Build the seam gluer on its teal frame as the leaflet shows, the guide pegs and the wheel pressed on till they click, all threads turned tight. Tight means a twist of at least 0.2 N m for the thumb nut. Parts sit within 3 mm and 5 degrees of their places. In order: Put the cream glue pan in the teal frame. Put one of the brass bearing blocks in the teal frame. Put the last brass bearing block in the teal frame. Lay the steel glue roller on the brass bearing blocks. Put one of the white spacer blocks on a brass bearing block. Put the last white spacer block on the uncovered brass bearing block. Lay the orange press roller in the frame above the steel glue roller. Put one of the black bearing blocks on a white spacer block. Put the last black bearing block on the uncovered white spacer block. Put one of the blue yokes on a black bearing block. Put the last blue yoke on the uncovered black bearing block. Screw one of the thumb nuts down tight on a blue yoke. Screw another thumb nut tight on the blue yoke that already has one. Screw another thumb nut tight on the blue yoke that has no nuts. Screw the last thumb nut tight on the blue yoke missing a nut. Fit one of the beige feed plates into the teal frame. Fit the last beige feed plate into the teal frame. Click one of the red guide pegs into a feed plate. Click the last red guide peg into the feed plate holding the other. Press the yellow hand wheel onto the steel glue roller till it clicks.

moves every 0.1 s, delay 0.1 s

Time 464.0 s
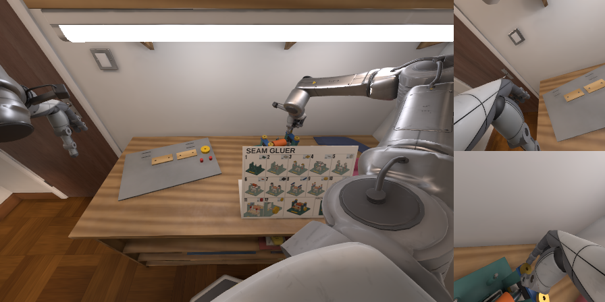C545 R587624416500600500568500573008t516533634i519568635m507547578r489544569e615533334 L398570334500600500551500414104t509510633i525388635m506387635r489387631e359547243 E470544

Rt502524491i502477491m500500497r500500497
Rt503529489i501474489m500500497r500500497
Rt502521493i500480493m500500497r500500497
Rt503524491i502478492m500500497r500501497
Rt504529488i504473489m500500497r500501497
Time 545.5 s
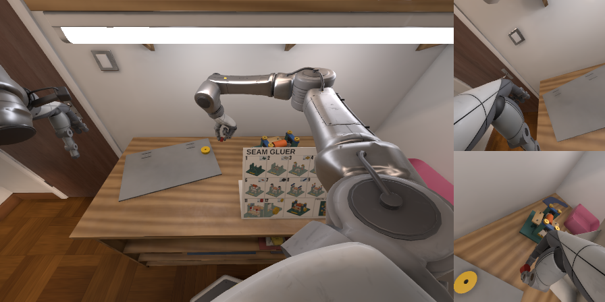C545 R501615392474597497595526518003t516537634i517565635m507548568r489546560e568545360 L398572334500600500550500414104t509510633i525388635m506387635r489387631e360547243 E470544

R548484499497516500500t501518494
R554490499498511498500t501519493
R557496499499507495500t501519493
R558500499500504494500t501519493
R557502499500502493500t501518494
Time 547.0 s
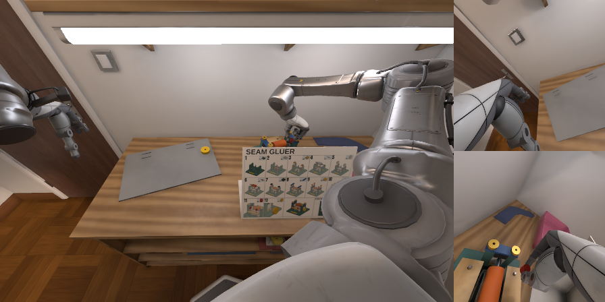C545 R583624393499600500600501494004t516537634i517564635m507548568r489546560e611537338 L398571335500600500551500414104t509510633i525388635m506387635r489387631e359547243 E470544

R504531499t501519493
R500518498t500519493
Rt500518494
R500500498t500518494
Rt500518494
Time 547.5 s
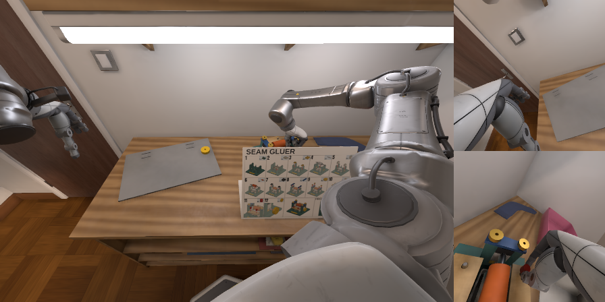C545 R585633393500600500600500493003t516537634i517565635m507548568r489546560e610540339 L398571334500600500551500414104t509510633i525388635m506387635r489387631e359547243 E470544

R499499499t500519493
Rt500519493
Rt500519493
Rt500519493
Rt500518494
Rt500518494
Rt500518494
R499498498t500519493
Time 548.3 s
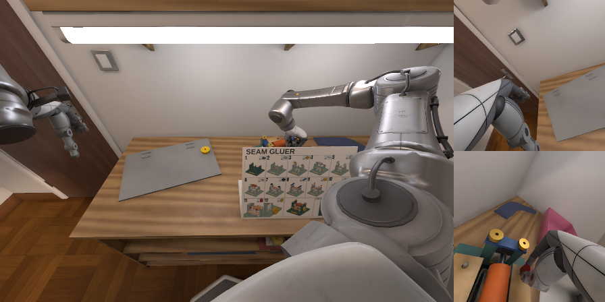C545 R584633393500600500600500493004t516537634i517564635m507548568r489546560e610540340 L398571334500600500551500414104t509510633i525388635m506387635r489387631e359547243 E470544

R498498498t500519493
Rt500519493
Rt500519493
Rt500518494
Rt500519494i503481493
R500501497t500520493
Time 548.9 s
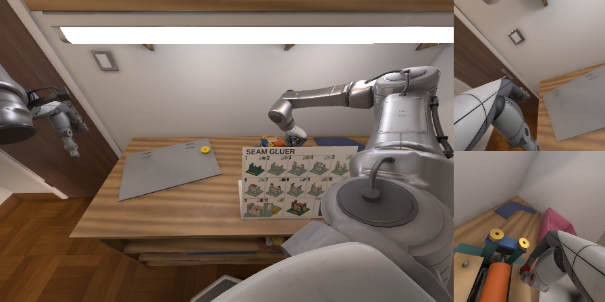C545 R584633393500600500600500493003t516537634i517564635m507548568r489546560e610540340 L398571334500600500551500414104t509510633i525388635m506387635r489387631e359547243 E470544

R500502495500500499500t500520493
R500503496t500520493
R500503497t500520493i503480492
R500503498t500520493
R499503499t500520493
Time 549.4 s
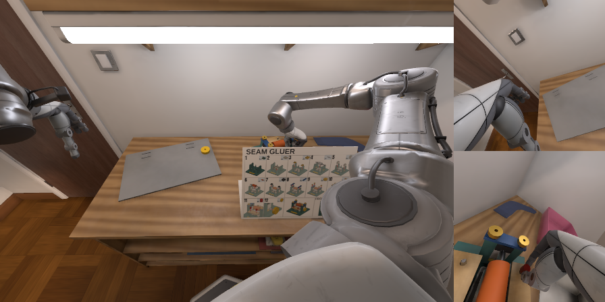C545 R584635391501600500600499493003t516537634i517565635m507548568r489546560e610541340 L398571334500600500551500414104t509510633i525388635m506387635r489387631e359547243 E470544

R499504499t500520493
R500505499t500520493
Rt500520493i504480492
Rt500520493
Rt500520493
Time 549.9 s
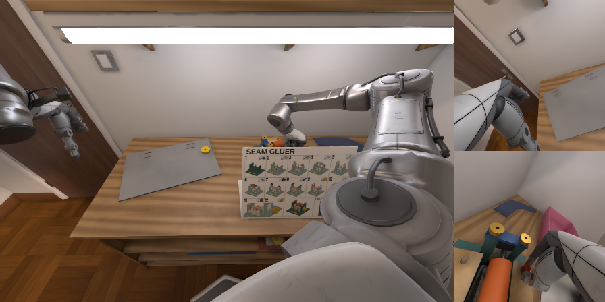C545 R584636392501600500600499493003t516537634i518564635m507548568r489546560e609542341 L398571335500600500551500414104t509510633i525388635m506387635r489387631e359547243 E470544

Rt500520493
R500501499t500520493i502481493
R500503499t500520493
R500504499t500520493
R500504499t501520493
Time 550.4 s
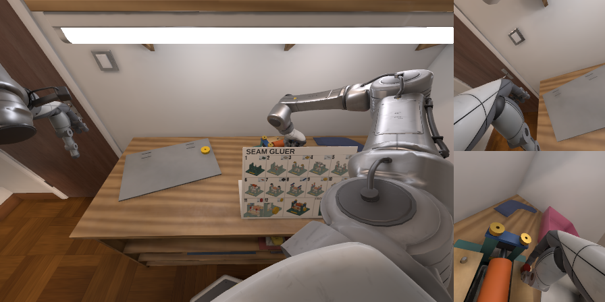C545 R584637392501600500600499493003t516537634i518564635m507548568r489546560e609542341 L398571335500600500551500414104t509510633i525388635m506387635r489387631e359547243 E470544

R500503499t501520493
R500501499t501520493
R500499499t501520493
R500498499t501520493
R501497499t500519493
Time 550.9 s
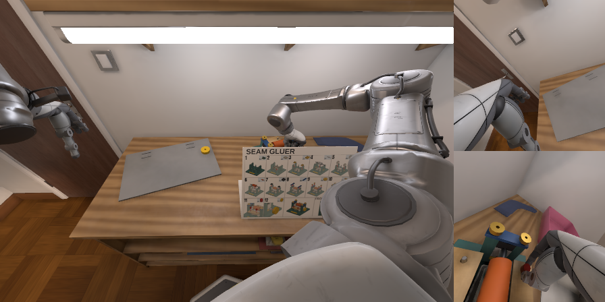C545 R584637392501600500600499493003t516537634i517564635m507548568r489546560e609542341 L398571335500600500551500414104t509510633i525388635m506387635r489387631e359547243 E470544

Rt500519493
R500497499t501520493
Rt501520493
Rt501520493
Rt500515495i502485495
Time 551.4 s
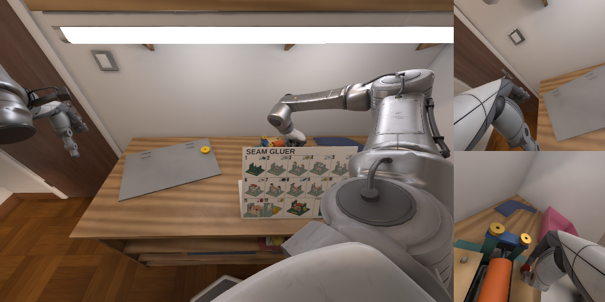C545 R584636392501600500600499493004t516537634i517565635m507548568r489546560e609542340 L398571334500600500551500414104t509510633i525388635m506387635r489387631e359547243 E470544

Rt500505499i501495499
Rt500499500i500501500
hold
Ri500501500
Rt500500499
Rt500498500i500503500
Rt499497500
hold
Ri499501500m500500502r500498504
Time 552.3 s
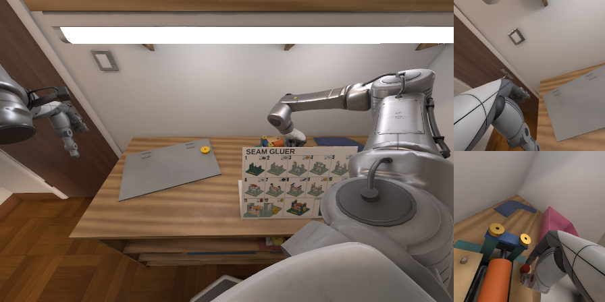C545 R584636392501600500600499493010t516532634i517569636m507548568r489546560e609542340 L398571334500600500551500414104t509510633i525388635m506387635r489387631e359547243 E470544

Rt500499500i499501500m500499508r500497507
Rt500499500m500499506r500498508
Rm500497505r500499506
R500495499m500498504r500500504
R500491500m500499504
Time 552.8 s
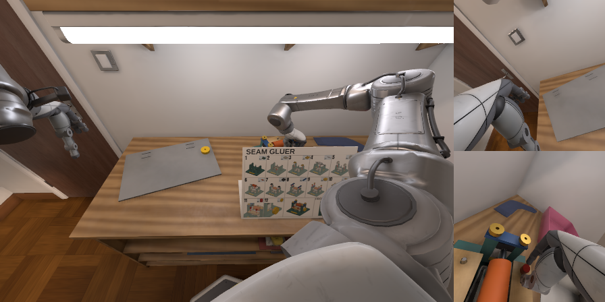C545 R584636392501600500600499493011t515531634i517571636m507546575r489543569e609542340 L398571334500600500551500414104t509510633i525388635m506387635r489387631e359547243 E470544

R500487500
R500486500m500501502r500500501
R500490499
hold
R500499499m500501501
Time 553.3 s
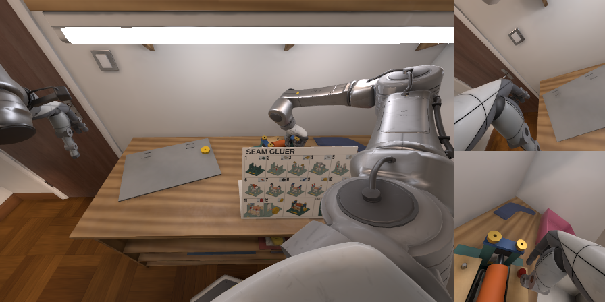C545 R584631392501600500600499493011t515531634i517571636m507546579r489543571e610539339 L398571334500600500551500414104t509510633i525388635m506387635r489387631e359547243 E470544

Rm500501501
Rt500501500i500497500m500501501
Rt500504500i500494500
hold
Rt501504501i501494500
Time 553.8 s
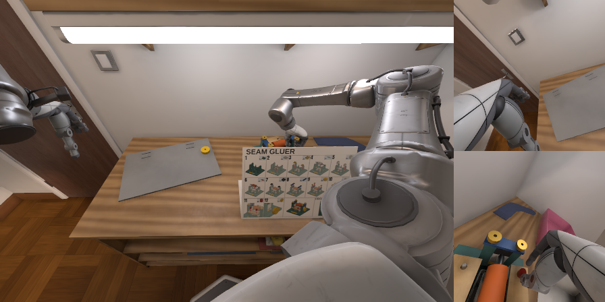C545 R584631392501600500600499493006t516534634i517566636m507547580r489543571e610540339 L398571334500600500551500414104t509510633i525388635m506387635r489387631e359547243 E470544

Rt501503500i501494500
Rt501504500
Ri500498500
Rt500505499i500495498r500500499
Rt500501500i500500499r500500501
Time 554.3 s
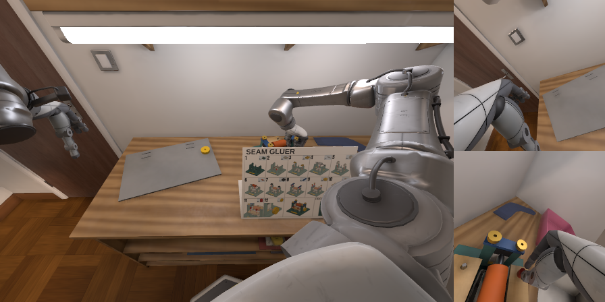C545 R584631392501600500600499493000t517539634i517559635m507547580r489543571e610540339 L398571334500600500551500414104t509510633i525388635m506387635r489387631e359547243 E470544

Ri500499500r500500501
Rt500504499i501496499m500500499r500500499
Rt501510497i502490497m500500496r500500497
Rt500500501i500502500m500500501r500500499
Rt500499501i499505501r500500501
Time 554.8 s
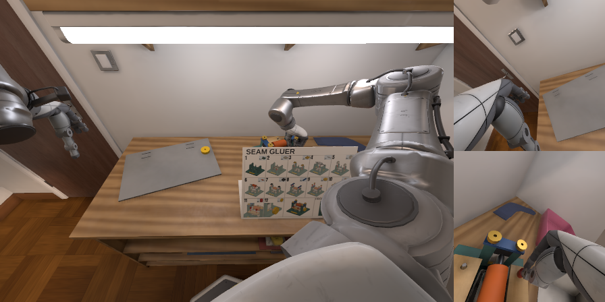C545 R584631392501600500600499493000t517543633i519555634m507547578r489543570e610540339 L398571334500600500551500414104t509510633i525388635m506387635r489387631e359547243 E470544

hold
hold
R499502499
R499505499
R500507498
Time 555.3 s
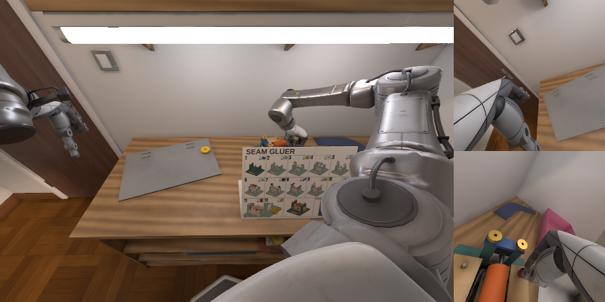C545 R584632392501600500600499493000t517541634i518560635m507547581r489543571e610540340 L398571334500600500551500414104t509510633i525388635m506387635r489387631e359547243 E470544

R500508498
R500509498
R500512499
R500513499
R500513500i500499501
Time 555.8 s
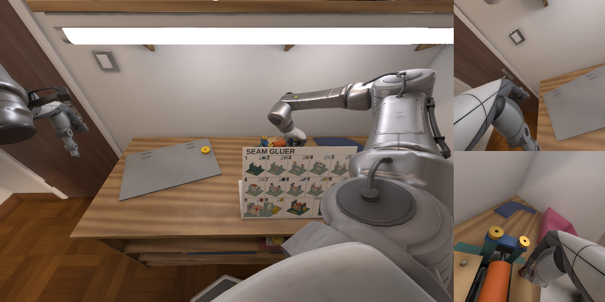C545 R584635393501600500600499493000t517543634i517562636m507547581r489543571e610542341 L398571335500600500551500414104t509510633i525388635m506387635r489387631e359547244 E470544

R500513500t500502500i501496499m500500499
Rt500505498i501492497m500500497r500500498
Rt500505499m500500496r500500497
R501513500t500505498i501490497r500500497
R501512500t500506498m500500498r500500498
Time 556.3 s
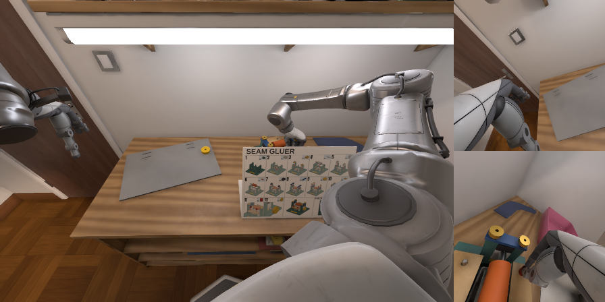C544 R584635393501600501600499493000t518544633i517562636m507547577r489543568e610542342 L398572335500600500551500414104t509510633i525388635m506387635r489387631e360548245 E470544

R501506500t500501499i501494498
R501498500t499494501i500501499m500500502r500500502
R501489500t498489501i499506500r500500504
R500480499t498489501i499508500
R499469497m500500502
R496463497501499500500i500503500
